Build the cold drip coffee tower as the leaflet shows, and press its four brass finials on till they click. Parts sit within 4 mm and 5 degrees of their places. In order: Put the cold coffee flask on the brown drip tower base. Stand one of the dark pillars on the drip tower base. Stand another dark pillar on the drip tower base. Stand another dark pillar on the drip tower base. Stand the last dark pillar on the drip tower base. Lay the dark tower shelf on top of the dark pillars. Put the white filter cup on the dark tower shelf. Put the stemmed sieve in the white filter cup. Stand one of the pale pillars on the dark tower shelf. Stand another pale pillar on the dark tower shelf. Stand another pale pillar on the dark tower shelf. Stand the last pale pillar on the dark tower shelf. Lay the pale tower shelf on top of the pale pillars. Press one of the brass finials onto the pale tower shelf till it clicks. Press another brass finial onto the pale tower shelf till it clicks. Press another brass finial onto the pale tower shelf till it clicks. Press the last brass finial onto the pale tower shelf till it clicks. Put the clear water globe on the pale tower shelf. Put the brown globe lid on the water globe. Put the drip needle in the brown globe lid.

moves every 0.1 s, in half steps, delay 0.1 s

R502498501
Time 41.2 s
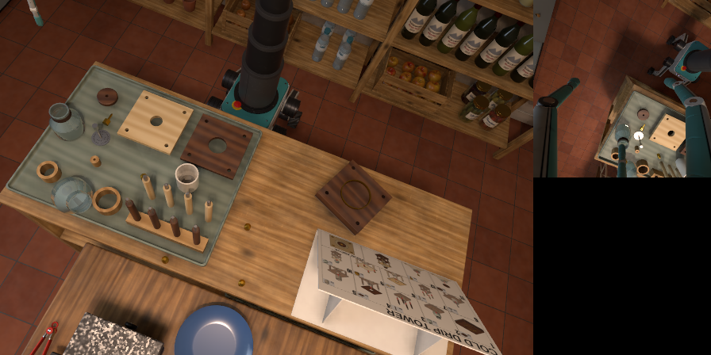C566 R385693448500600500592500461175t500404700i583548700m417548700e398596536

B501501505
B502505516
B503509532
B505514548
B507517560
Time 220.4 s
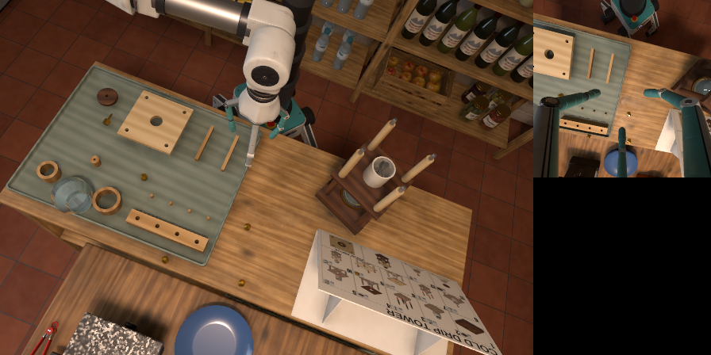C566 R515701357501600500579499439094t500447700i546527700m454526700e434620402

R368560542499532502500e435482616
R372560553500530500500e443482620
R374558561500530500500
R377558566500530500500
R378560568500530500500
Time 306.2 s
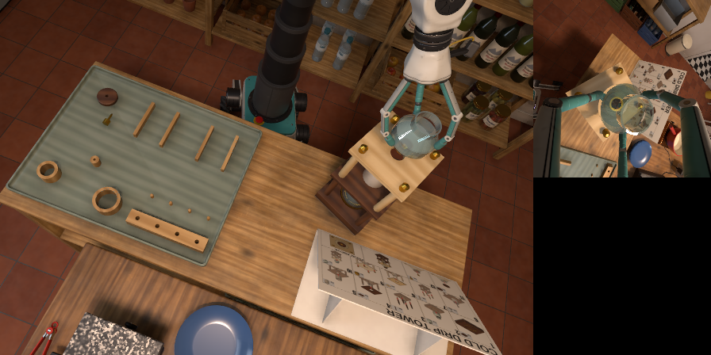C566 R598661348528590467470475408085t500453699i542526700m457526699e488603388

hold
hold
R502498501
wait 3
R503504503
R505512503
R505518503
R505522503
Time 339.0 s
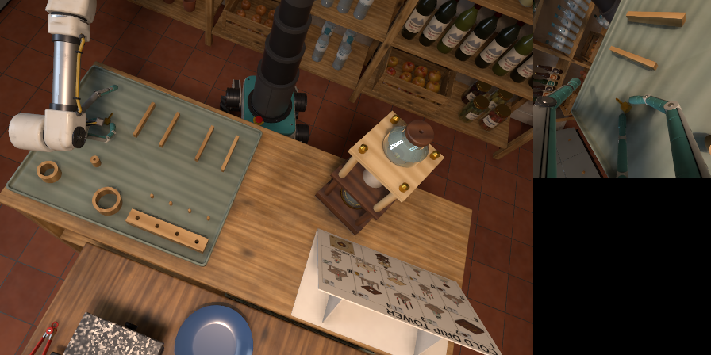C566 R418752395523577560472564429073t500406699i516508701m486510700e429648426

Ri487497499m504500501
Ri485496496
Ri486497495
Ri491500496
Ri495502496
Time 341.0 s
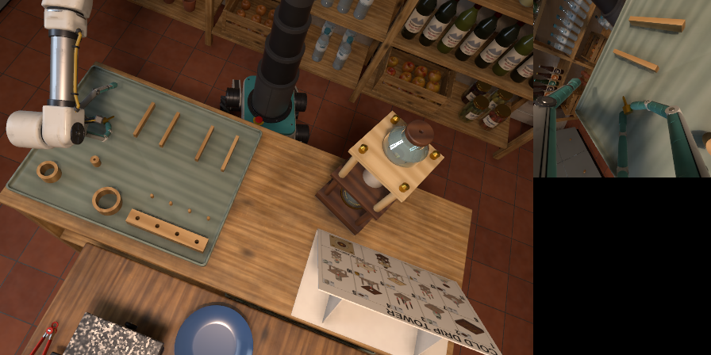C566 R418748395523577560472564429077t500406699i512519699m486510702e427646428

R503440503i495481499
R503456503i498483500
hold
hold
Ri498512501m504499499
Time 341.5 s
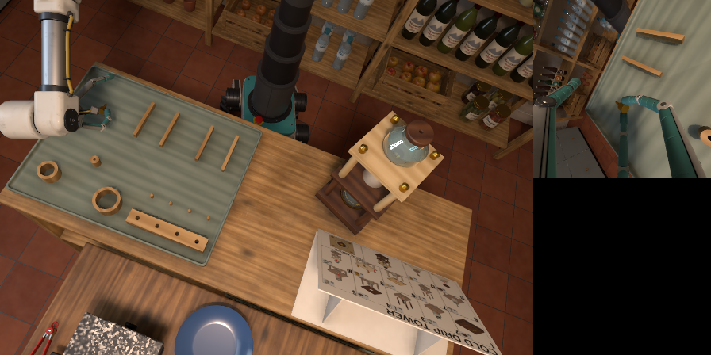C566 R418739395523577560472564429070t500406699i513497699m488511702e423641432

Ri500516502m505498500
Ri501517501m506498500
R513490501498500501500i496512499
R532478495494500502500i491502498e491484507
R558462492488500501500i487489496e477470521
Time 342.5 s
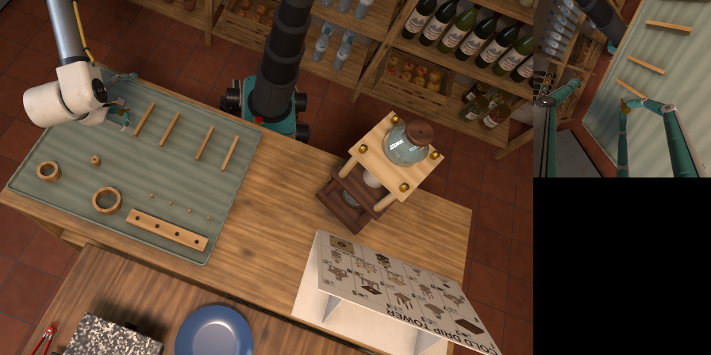C566 R439727389521585548469553421073t500406699i512512700m486510704e416632440

R635418476476504503500m510495497
R635420476476504503500i493498497m509497497
R633420477476504503500m507500498e499474496
R633420477474506505500
R633420477474506505500
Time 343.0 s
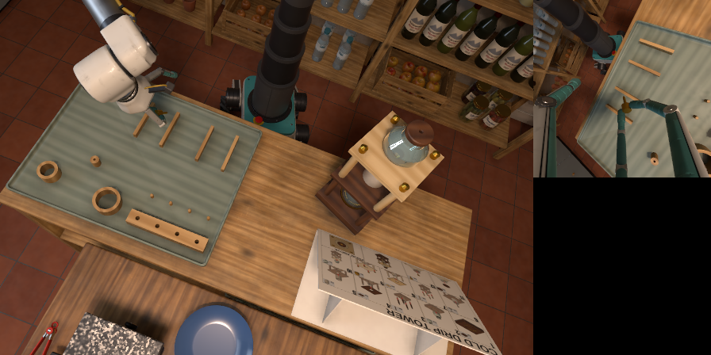C566 R465712382519593533465537414072t500406699i512515700m487505703e415627442

R635422476476506505500
R635422476476504503500
R635422476476504503500
R633422477476504505500
R633422477474504505500
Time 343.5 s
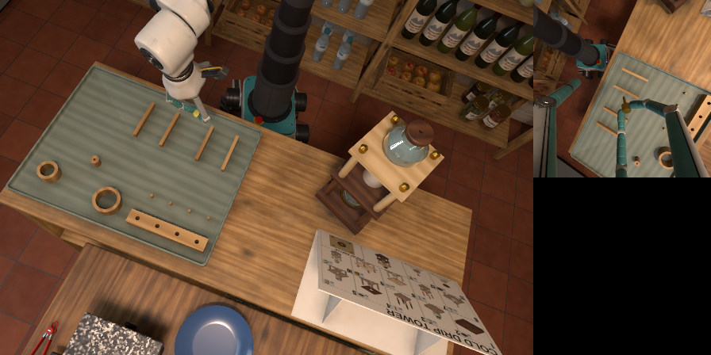C566 R488699376516597518461523411072t500406699i512515700m487505703e418625436

R635424476474504505500e545480433
R635424476474504505500e551474429
R635424476474504503500e558470427
R635424478476504503500e569470422
R635424478476504503500e575468420
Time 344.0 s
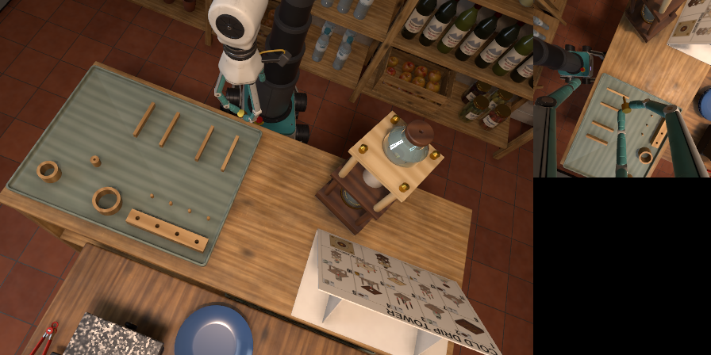C566 R517683369512599499458504409072t500406699i512515700m487505703e431619418

R633424477474506505500e586464421
R633424477474506505500e596462423
R633424477474504505500e602458427
R635424478474504505500e609456431
R635424476474504505500e613452439
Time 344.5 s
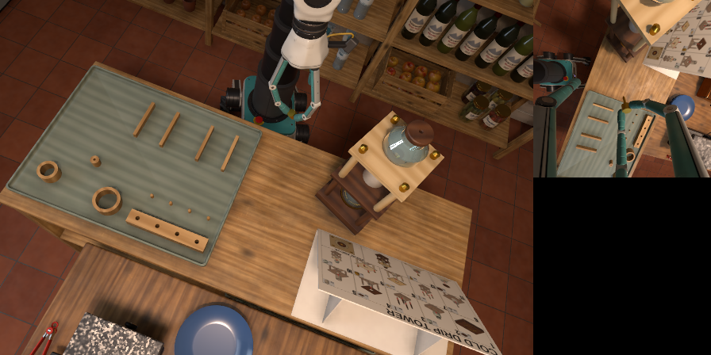C566 R540670363508598483455489411072t500406699i512515700m487505703e446613404

R635424478474504505500e620450445
R635424476474504503500e622448455
R635426476474504503500e627444464
R635426478474504505500
R633426477474504505500
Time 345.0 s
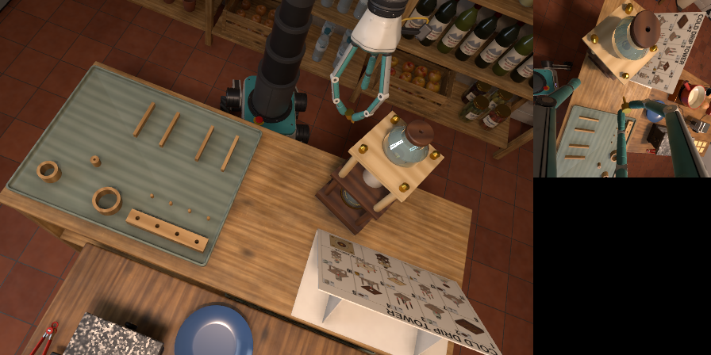C566 R569654355504594465453471417072t500406699i512515700m487505703e477600391

R633426479474504505500
R633432477473504506500
R631442477473504506500
R612470483476504505500
R580508488e576496503
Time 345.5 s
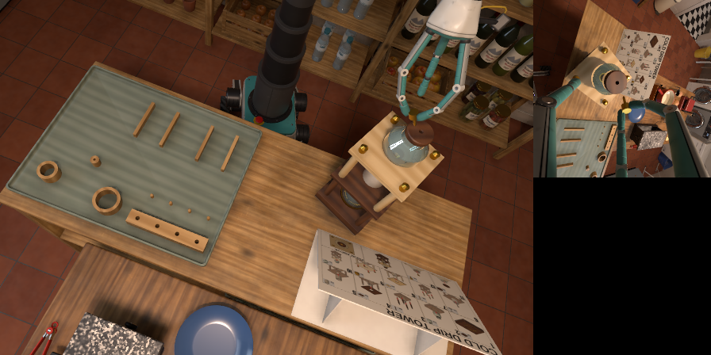C566 R592641350499587451452457423072t500406699i512515700m487505703e500592390

R544528494
R518526499496500499500
hold
hold
hold
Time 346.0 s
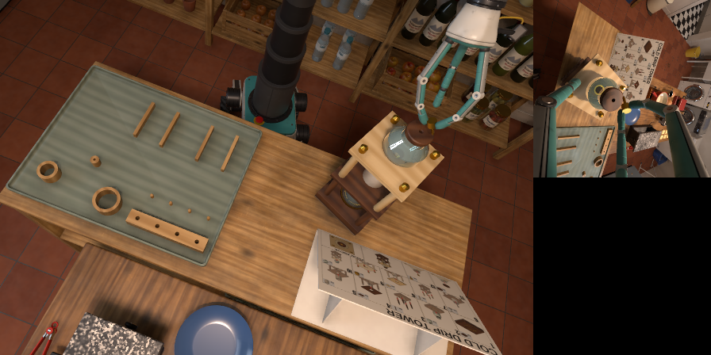C566 R599645348498585447452453426072t500406699i512515700m487505703e510592390

hold
hold
hold
R501498502
R500500500
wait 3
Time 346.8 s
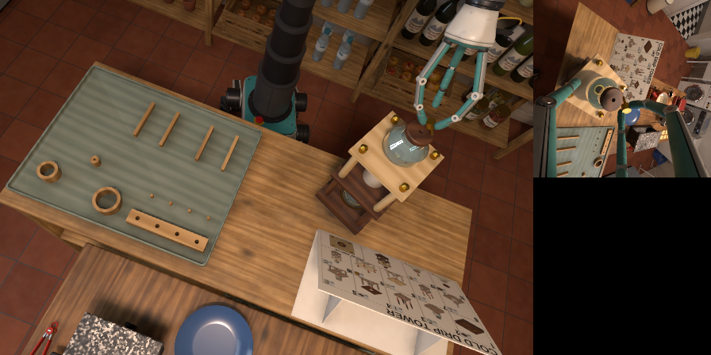C566 R599645348498585447452453426072t500406699i512515700m487505703e509592390

R503498503
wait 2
R503498503501500504500
R505498503504500507500
R505498503508500512500
R507498502511500516500
R509496502512500521500
R509496504515500525500e557474519
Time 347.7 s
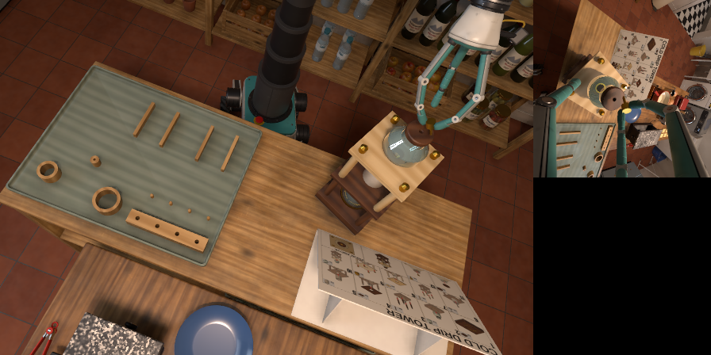C566 R599645348493586450454453425072t500406699i512515700m487505703e513591390

R511498503516500529500e570460528
R511498503518500532500e579454536
R513498502520500534500e591460541
R513498502520500534500e594478540
R511498503519500532500e591494536
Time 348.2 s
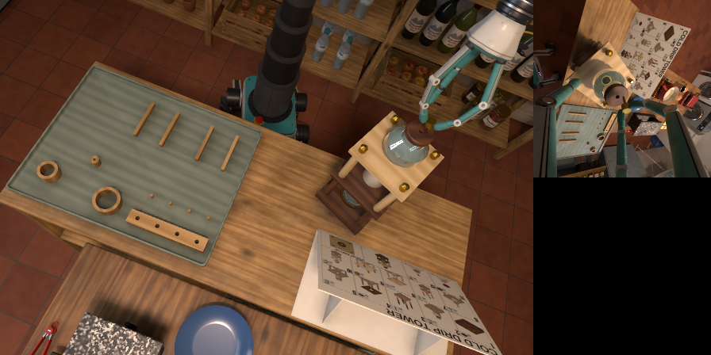C566 R599646348476589460464454419072t500406699i512515700m487505703e527584396

R511498503518500528500e587504535
R509498502515500525500e582508533
R507498502512500521500
R507498502509498518500
R505500503506498515500
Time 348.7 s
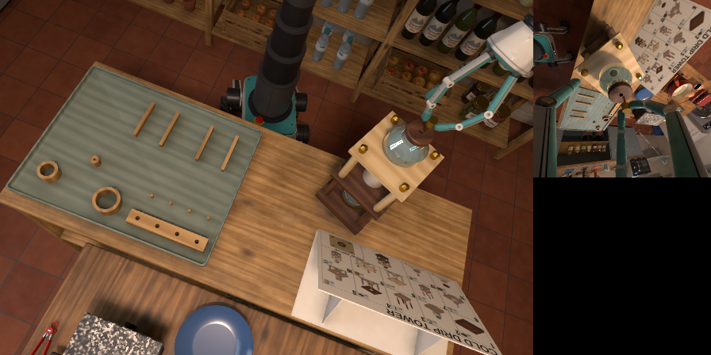C566 R600645349458586473473459413072t500406699i512515700m487505703e546585403

R503500503505500509500
R501498504502500506500
hold
hold
R499498502
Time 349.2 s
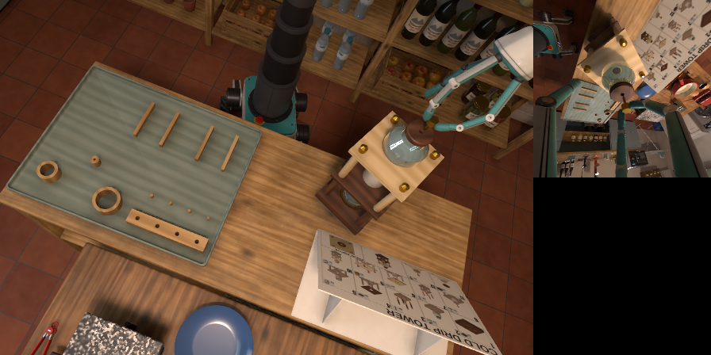C566 R600646349453585475475460412072t500406699i512515700m487505703e550586405

hold
hold
hold
R497498503
R495498504
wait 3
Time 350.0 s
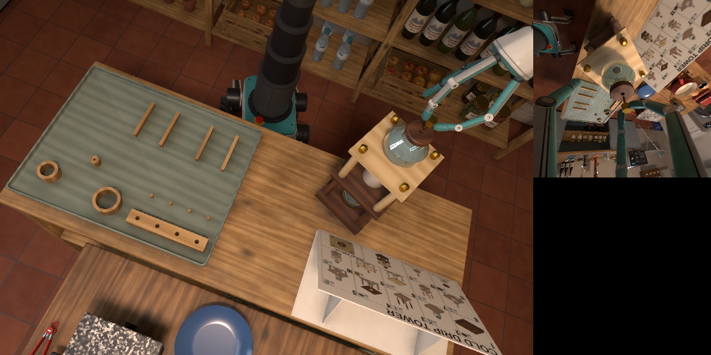C566 R600646349453585475475460412072t500406699i512515700m487505703e549586405

hold
R499502502
R499506502
R499510502
R501512504
R501516504
R501520504
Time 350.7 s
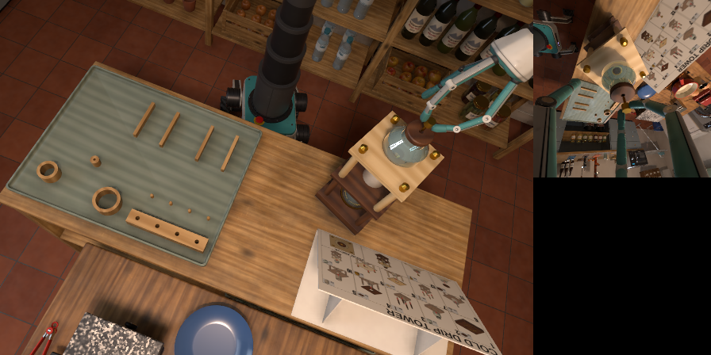C566 R600647349453585475475460412072t500406699i512515700m487505703e549587404

R499524502
R499524502
R499518502
hold
hold
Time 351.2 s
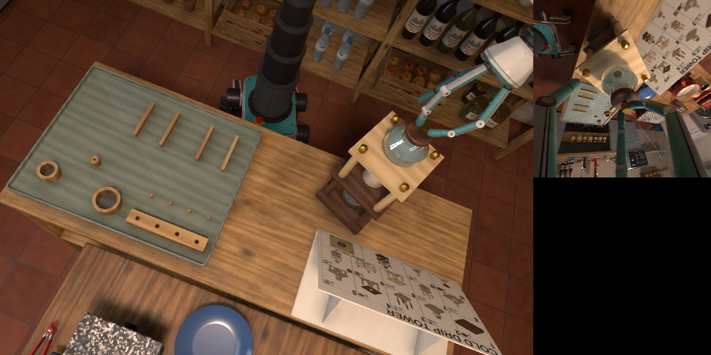C566 R600652349453585474475460412072t500406699i512515700m487505703e548589403

hold
hold
Ri507504500m490506500
Ri510506500m491505499
Ri511506500m491505499
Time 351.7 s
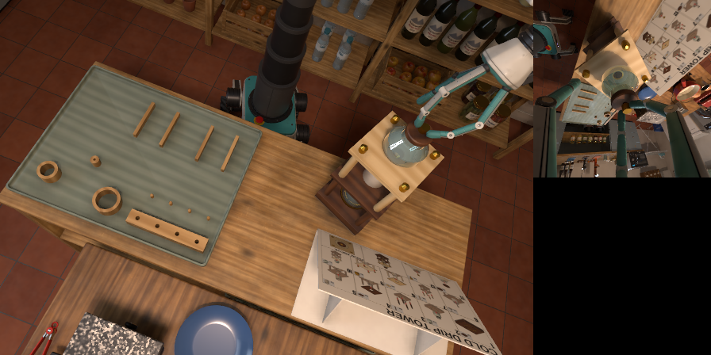C566 R600652349453585475475460412078t500406699i515516699m483509703e548589403

Ri504499500m495503499
Ri500494500m499501499
Ri498493500m501500498
hold
Rm501501499
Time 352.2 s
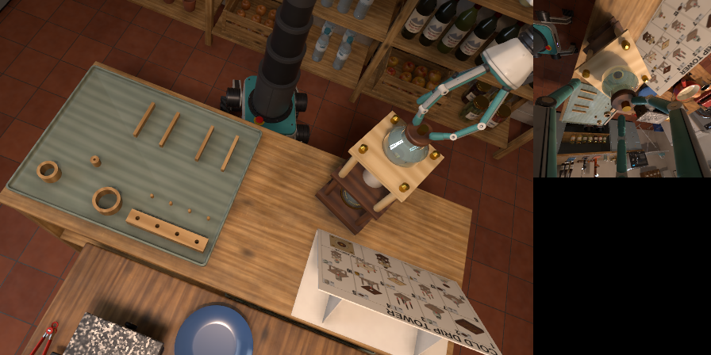C566 R600652349453585475475460412083t500406699i521513700m479512700e548589403

Ri500499500
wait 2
R500482506
R501464510i501498500
R501450518499500498500i500499500e500466515
R502446529498500494500e490446517
R498442544494500487500e460428512
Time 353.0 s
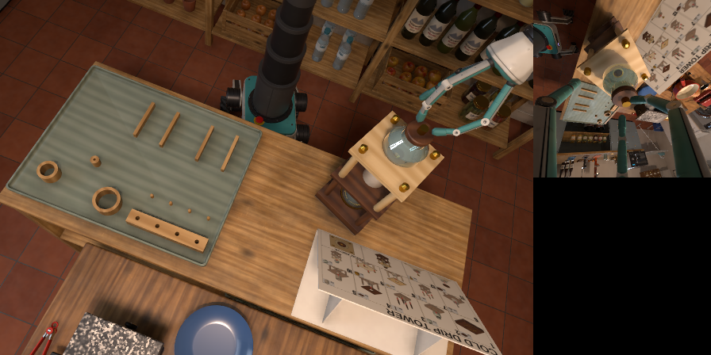C566 R600647351454585474475460412083t500406699i521512700m479512700e548585405

R493438562491500477500e428420502
R488434580489500470500
R484434590489500468500
R484440584489502470500
R489452570491502476500
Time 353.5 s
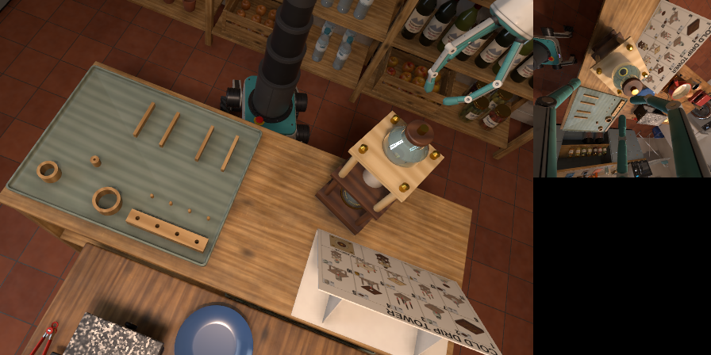C566 R600637361466589469470458414083t500406699i521512699m479512700e535572405

R492468546
R496482524498500492500
hold
hold
R503498503
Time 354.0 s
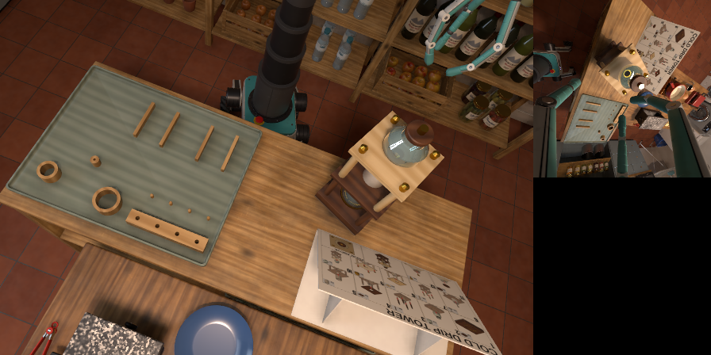C566 R599631370476590465465458416083t500406699i521512699m479512700e525566405

hold
hold
hold
R507500502
hold
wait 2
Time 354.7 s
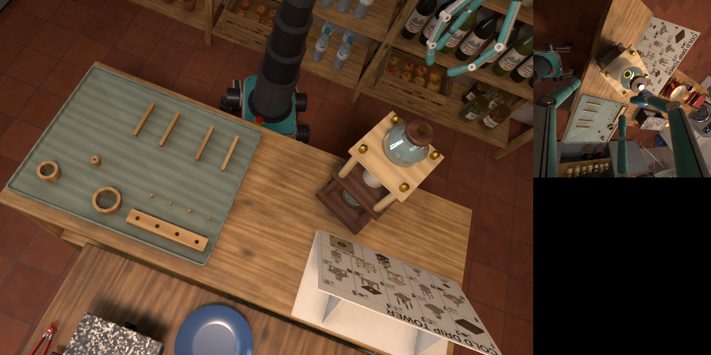C566 R599631370476591465465458416083t500406699i521512699m479512700e526566406

hold
hold
hold
hold
hold
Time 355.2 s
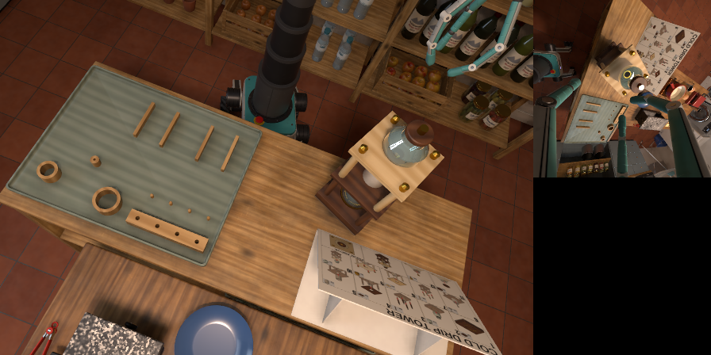C566 R600631370476591465465458416083t500406699i521512699m479512700e526566406

hold
hold
